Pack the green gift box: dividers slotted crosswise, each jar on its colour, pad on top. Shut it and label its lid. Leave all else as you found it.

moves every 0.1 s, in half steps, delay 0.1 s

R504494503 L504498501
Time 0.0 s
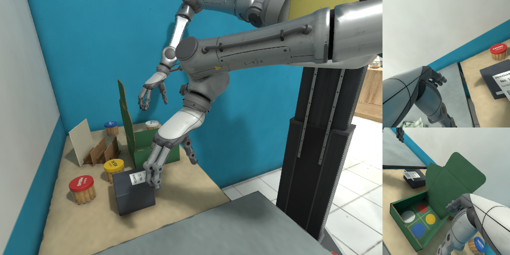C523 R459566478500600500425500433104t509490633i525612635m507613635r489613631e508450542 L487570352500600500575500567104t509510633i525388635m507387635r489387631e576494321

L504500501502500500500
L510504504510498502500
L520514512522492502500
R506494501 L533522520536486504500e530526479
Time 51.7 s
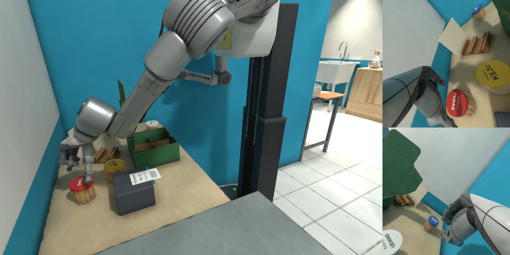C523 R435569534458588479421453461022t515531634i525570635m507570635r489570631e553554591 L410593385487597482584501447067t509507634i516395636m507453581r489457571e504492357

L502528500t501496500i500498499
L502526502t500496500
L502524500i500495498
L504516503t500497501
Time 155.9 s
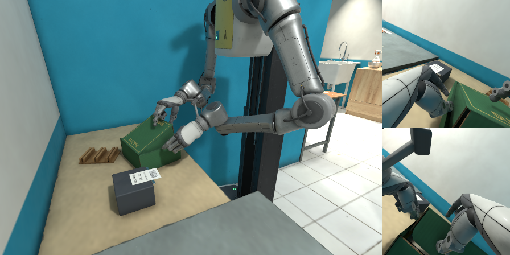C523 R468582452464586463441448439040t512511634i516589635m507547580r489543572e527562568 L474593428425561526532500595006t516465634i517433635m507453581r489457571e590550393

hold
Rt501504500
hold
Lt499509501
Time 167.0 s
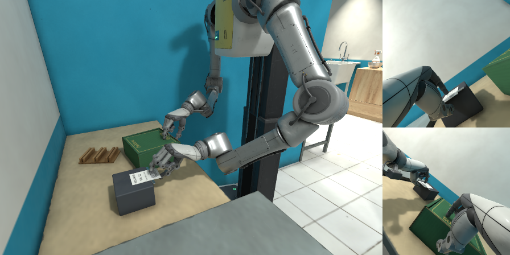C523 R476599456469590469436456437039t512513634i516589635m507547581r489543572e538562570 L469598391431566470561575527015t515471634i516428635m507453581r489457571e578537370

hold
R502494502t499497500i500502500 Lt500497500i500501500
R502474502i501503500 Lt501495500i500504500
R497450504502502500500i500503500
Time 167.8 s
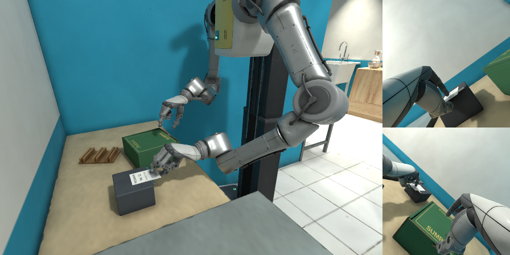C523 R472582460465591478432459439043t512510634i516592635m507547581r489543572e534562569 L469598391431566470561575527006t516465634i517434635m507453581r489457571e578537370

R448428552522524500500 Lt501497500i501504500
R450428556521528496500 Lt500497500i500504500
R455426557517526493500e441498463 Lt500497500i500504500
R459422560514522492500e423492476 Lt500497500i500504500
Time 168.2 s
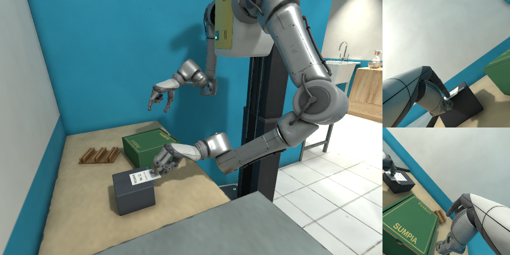C523 R461567472465594498421470446044t512510634i516592635m507547581r489543572e528563562 L469598391431566470561575527000t517461634i517438635m507453581r489457571e578537370

R462422566510520492500e439492477 Lt501496500i500499500
R465426571506516489500 Li500499500
R464432577500512488500 Lt501494500
R463440583496508487500 L500492502t500496498i501507498m500500499
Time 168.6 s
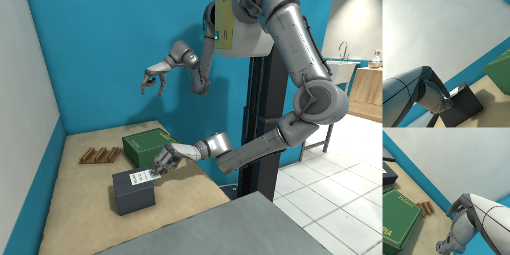C523 R453551486473596507413479455044t512510634i516592635m507547581r489543572e515562558 L470598391432566470561575527000t517460635i517438636m507453581r489457571e579537370

R457452592495504485500 L498474502t501492497i502513496m500500497r500500497
R455464594491502484500e465486537 L498452502t501488495i503516494m500500496e505480481
R458474590491500484500 L501428504t500489496i502512495r500500497e511470473
R463482581490496486500 L503410509500498500500t500489496m500500497r500500497e514470476
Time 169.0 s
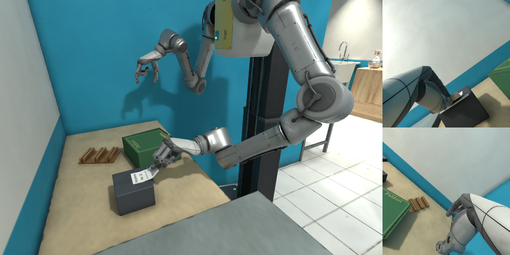C523 R445543503483599503410486458044t512510634i516592635m507547581r489543572e508560562 L469593390432567470561575527000t517456633i518444634m507453578r489457569e579535368

R473488562492496488500e490492523 L501406518500496500500t500490496m500500497r500500497
R483492542495498493500 L496414536500494502500t500490496i502510496m500500497r500500497
R491496519 L485440562500490502500t500490496m500500497r500499497
L478466588498488502500t500490496m500500497r500499497
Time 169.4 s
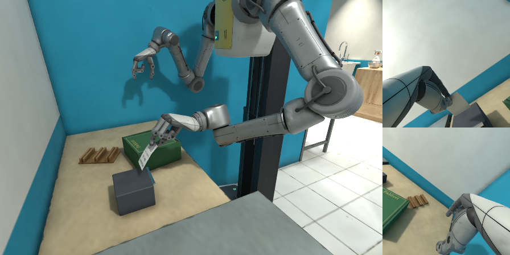C523 R439540517492600496411491456044t512510634i516592635m507547581r489543572e505558568 L468572396433567468560574529000t518456633i518444634m507453574r489456565e582531366

L476486601498488502500t500490496m500500497r500499497e459582584
L476498603500488502500t500490496m500500497e453576591
L476508603500488500500t500490496m500500497r500499498e454570600
L478512602500490500500t500490496m500499498e454562602
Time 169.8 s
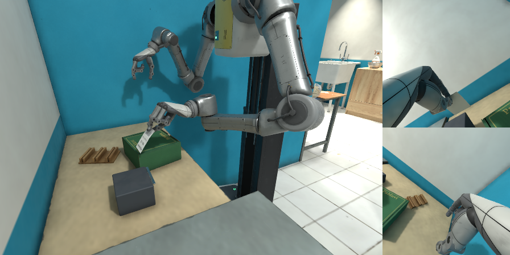C523 R438540517492600496410491456044t512510634i516592635m507547581r489543572e505557569 L464570415436566462557575534000t518456633i519444634m507452570r489455562e575548383

L476508599500494500500t500490497m500499498r500498499e453550595
L475502597500496500500t500490497e454538587
L476498589t500490497e456526579
L478498577t500490496e462518564
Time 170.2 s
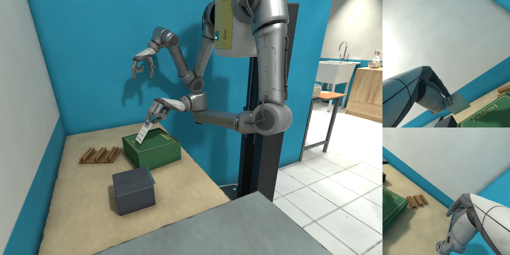C523 R438540517492600496410491456044t512510634i516592635m507547581r489543572e505558569 L457572439438566458555575537000t518456633i519444634m507451568r489453560e565559405

L486504556t500490496
L492508533t500490496
L498506514t500490496
Lt500490496
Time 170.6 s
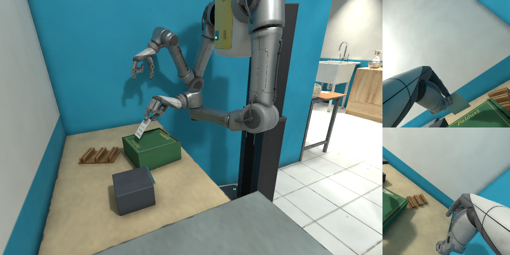C523 R438540517492600496410491456044t512510634i516592635m507547581r489543572e505557569 L454573449438566458555575537000t518456633i519444634m507451567r489453560e559562416

Lt500490496
Lt500490496
Lt500490496
Lt500490496
L503498496t500490497
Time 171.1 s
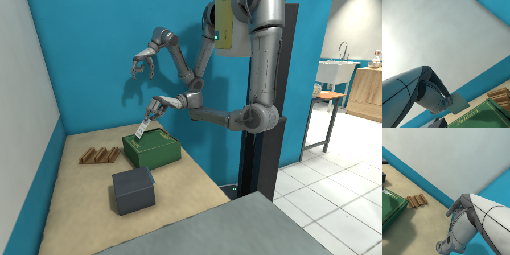C523 R438540517492600496410491456044t512510634i516592635m507547581r489543572e505558569 L454573450438567458555575537000t518456633i519444634m507451567r489453560e559562416

R504498499 Lt500490497
Lt500490496
Lt500490496
Lt500490496
Lt501490496
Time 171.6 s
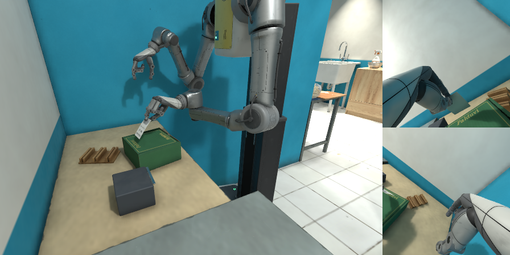C523 R439540517492600496410491456044t512510634i516592635m507547581r489543572e505558569 L454573449438567458555575537000t518456633i519444634m507451567r489453560e559562416

L506510501t501490496
L510524502t501490496
L513532504t501490497
L515532509
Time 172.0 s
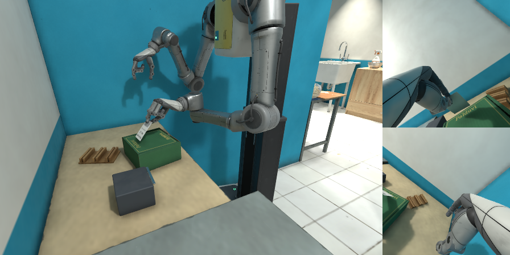C523 R439540517492600496410491456044t512510634i516592635m507547581r489543572e505558569 L455577450438566458555575537000t518456633i519444634m507451567r489453560e560562416

L514528511
L516524511
L519522509
L517522509
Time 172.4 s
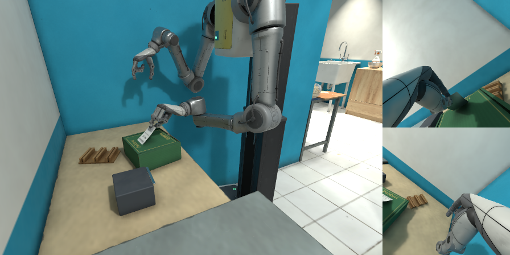C523 R439540517492600496410491456044t512510634i516592635m507547581r489543572e505558569 L458582452438566458555575537000t518456633i519444634m507451567r489453560e561563418

L515522507
L513524506
L511522506
L509520506
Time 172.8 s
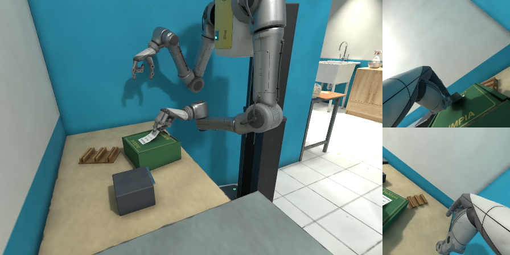C523 R439540517492600496410491456044t512510634i516592635m507547581r489543572e505558569 L461588454438566458555575537000t518456633i519444634m507451567r489453560e563563419

L508514503e496500499
hold
hold
hold
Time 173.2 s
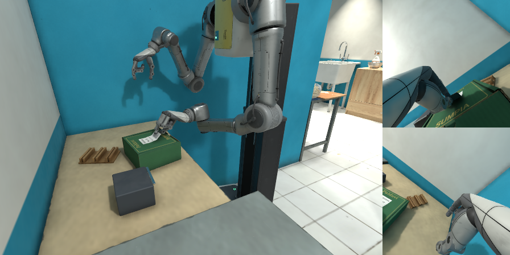C523 R438540517492600496410491456044t512510634i516592635m507547581r489543572e505558569 L462591454438566458555575537000t518456633i519444634m507451567r489453560e563563419

L497494495508500487500t501493498i501506498
L492490490519500475500t500498500i500502500
L490488490521500471500t500501500i500499500
L488490490520500469500
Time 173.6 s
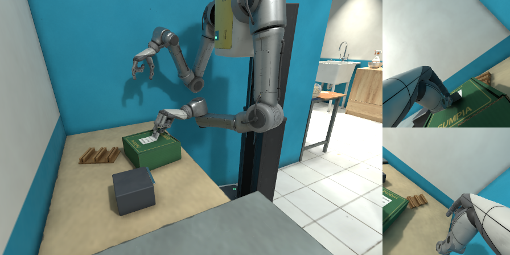C523 R439540517492600496410491456044t512510634i516592635m507547581r489543572e505558569 L461590454447577465564564543000t517456634i518443635m507451567r489453560e564563419

L490494490520500469500t500501499i500499499
L491496492522500469500t500501500i500499500e490502512
L493498493522500469500t499504500i499496500e484502511
L495498493521500471500t499510501i499492501m500501505r500502504e469502501
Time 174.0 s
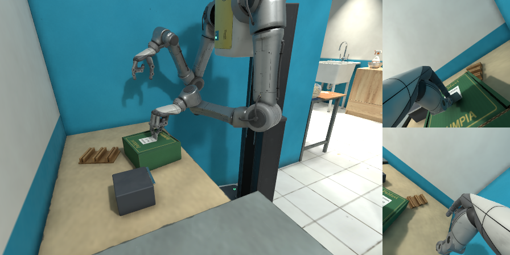C523 R439540517492600496410491456044t512510634i516592635m507547581r489543572e505558569 L459590452467592478576539552000t517457633i518442634m507451567r489453560e564563422

L495500495519500471500t498512501i499492501r500503507e453498480
L495502495520500469500t498511501i499494501m500501508r500503507e440494469
L495506493520498469500t499508500i499496500m500500505r500501506
L495506493520500469500t499505500i499498500m500499504r500500504e465498504
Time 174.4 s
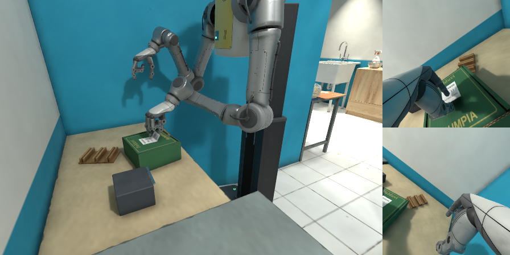C523 R438540517492600496410491456044t512510634i516592635m507547581r489543572e505558569 L458591452490599493582512556011t515470634i517433635m507453575r489456567e555563419

L496508497517500475500m500500502
L498512498514500480500t500500501m500500502
L500510498508500489500t501497501m500500502r500500501
Lt500498500m500500503
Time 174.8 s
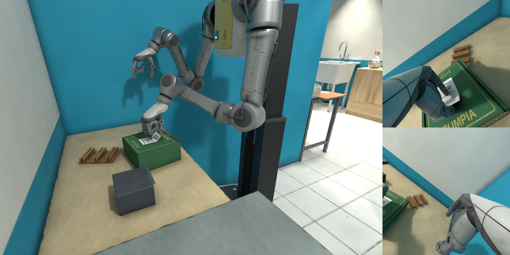C523 R439540517492600496410491456044t512510634i516592635m507547581r489543572e506557569 L458593452507600505583491556017t514475635i516432635m507453578r489456571e550563420

L502508500500500498500t501491498i501506499m500500501r500500499
Lt501486497i502511497m500500496r500500497
Lt501484496i502513496m500500496r500500497
Lt501486496m500500497r500500497
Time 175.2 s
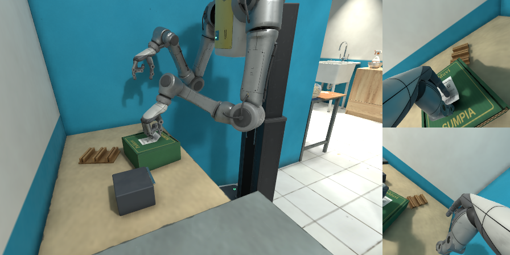C523 R439540517492600496410491456044t512510634i516592635m507547581r489543572e506557569 L458593452508599506582490556006t516468633i518439633m507453577r489456569e549563421

L502502498t500493498i500503499m500500497r500500497
Lt500495499m500500497r500500497
Lt499498500i500502500m500500499r500500499
L504504501t499500500i500501500m500500502r500500501
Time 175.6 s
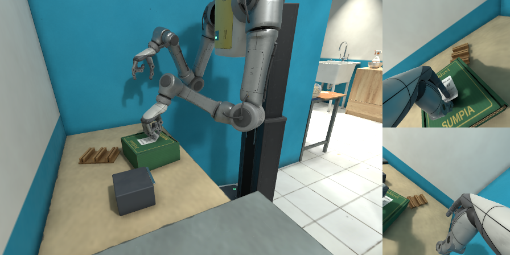C523 R439540517492600496410491456044t512510634i516592635m507547581r489543572e506557569 L458593452508599506583490556002t516465632i518440633m507452573r489456565e549563421

L508504501t500501500i500499500r500500502
L510502504t500501500
L510502504t500502500i500498500
L510502504t500502500
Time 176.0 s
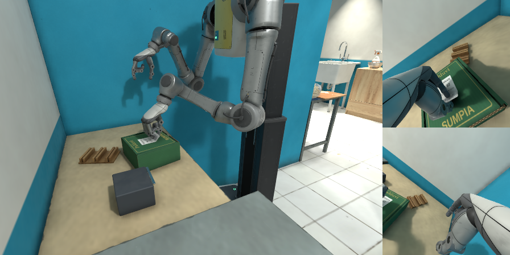C523 R438540517492600496410491456044t512510634i516592635m507547581r489543572e506558569 L459593452508599506582490556004t516465632i518439633m507452576r489456567e550563421

L510500504t499506500i500495500
L510500504t498513501i499484502m500500502r500500502
L508498503t497519501i498477502r500500503
L508498503t497520501i498474503m499500502r500500503
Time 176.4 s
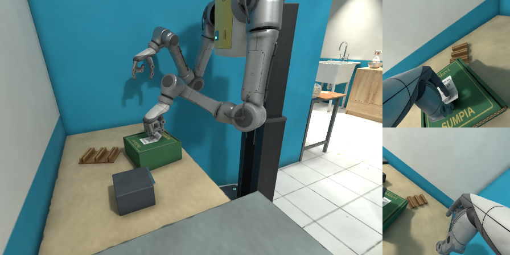C523 R439540517492600496410491456044t512510634i516592635m507547581r489543572e506558569 L460594453508600506582490556011t515470633i518434632m507452577r489456568e551563421

Lt497519500i498475502m499500502
Lt499506501i498478502
L500502498t501495501i499483501m500501502r500500501
L497490495500500500500t502491501i499486501
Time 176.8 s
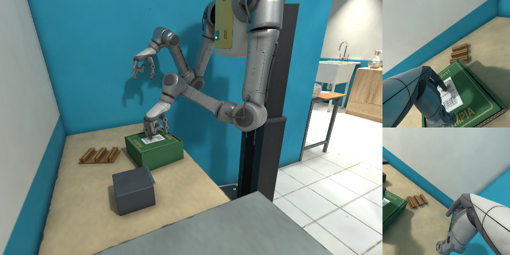C523 R439540517492600496410491456044t512510634i516592635m507547581r489543572e506557569 L461592454507600506583491556038t512488634i516416635m506452579r489456571e551563422

L490482490497500504500t501494500i499490500
L478486484494500509500i500504500e482496485
L475496481492500511500i500512500e483496481
L480506484492500509500i501512500e490496486
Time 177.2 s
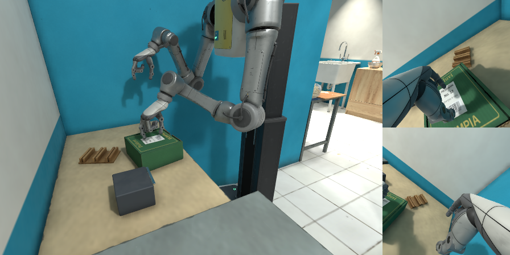C523 R438540517492600496410491456044t512510634i516592635m507547581r489543572e505558569 L457590451503600503583496556034t513481634i516408635m506453580r489456571e549563420

L488512490497500508500e497498491
L495520495i500503500e503500494
L500518498e502500498
Li500501500e500500498
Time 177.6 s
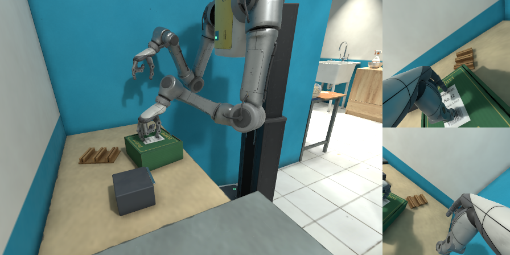C523 R439540517492600496410491456044t512510634i516592635m507547581r489543572e505558569 L454593449499600500583501556029t514480634i516418635m506453580r489456571e549562418

L504510499
hold
Lt500497500i501503500
L504502499
L504482501t499502500i500498501
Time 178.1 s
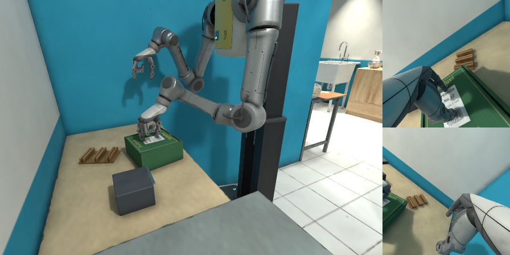C523 R439540517492600496410491456044t512510634i516592635m507547581r489543572e505558569 L454593449498600500583502556029t513481634i516418635m506453580r489456571e549562418

L507458495t498510500i499491501
L514438480t498513500i500488500
L527440460
L544466437e535492453
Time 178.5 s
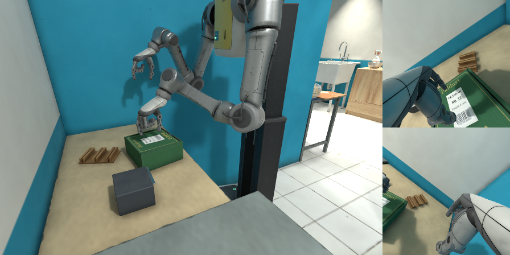C523 R438540517492600496410491456044t512510634i516592635m507547581r489543572e505558569 L455585447499600500583501556040t512487634i516410636m506453580r489456571e549562417

L555488420e556488437
L558488413e564484436
L555480416e563480442
L550476424e556478447
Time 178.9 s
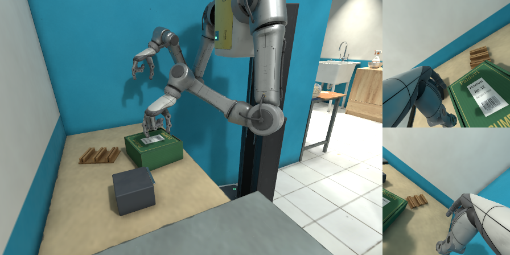C523 R439540517492600496410491456044t512510634i516592635m507547581r489543572e505558569 L467579429499600501583500556046t512492634i517407635m506453580r489456571e560560405

L542478436e546478455
L533482453e534482467
L522488469e522486479
L511494486e508494491
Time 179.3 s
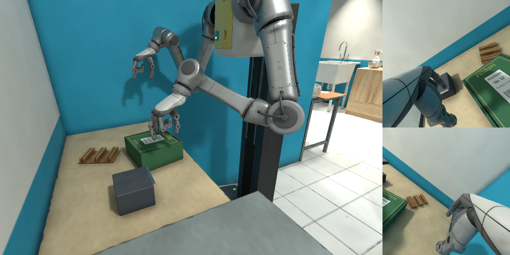C523 R439540517492600496410491456044t512510634i516592635m507547581r489543572e505558569 L475575416499600501583500556046t512492634i517407635m506453580r489456571e571555395

Le498498498
hold
hold
hold
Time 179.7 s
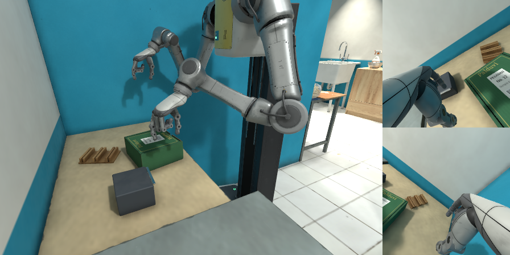C523 R439540517492600496410491456044t512510634i516592635m507547581r489543572e505558569 L476575415499600500583500556046t512492634i517407635m506453580r489456571e573554394

hold
hold
hold
hold
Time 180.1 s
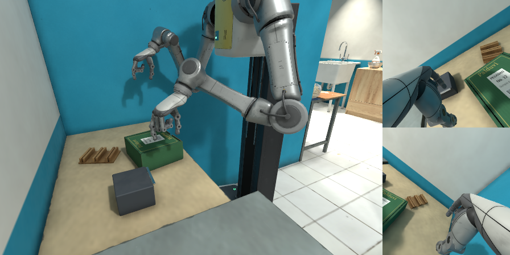C523 R439540517492600496410491456044t512510634i516592635m507547581r489543572e505558569 L476575415499600500583500556046t512492634i517407635m506453580r489456571e573554394

hold
hold
hold
hold
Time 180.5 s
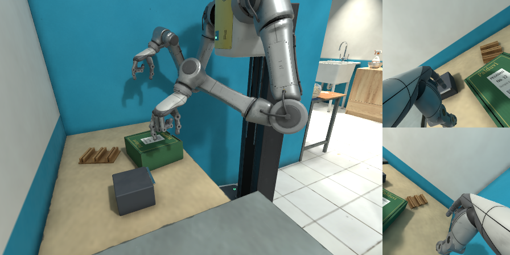C523 R439540517492600496410491456044t512510634i516592635m507547581r489543572e505558569 L476575415500600500583500556046t512492634i517407635m506453580r489456571e573554394

done
